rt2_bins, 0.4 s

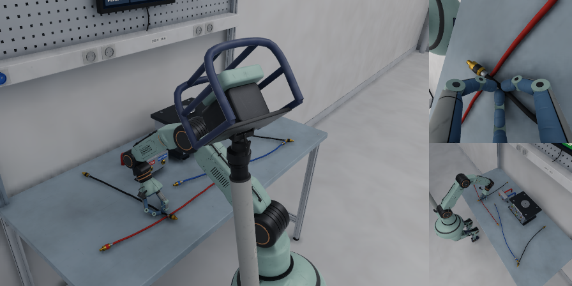R 406 5 6, -57 5 -82, 82 -7 -57, 8, tips 0 -15 133, 11 4 134, -9 3 134. Base. Camera -363 863 1009, 46 -73 -51, -83 -55 4

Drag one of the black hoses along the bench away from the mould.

0 128 128 142 128 128 128 255 128 134 127 126 127 126 130 127 126 128 128 128
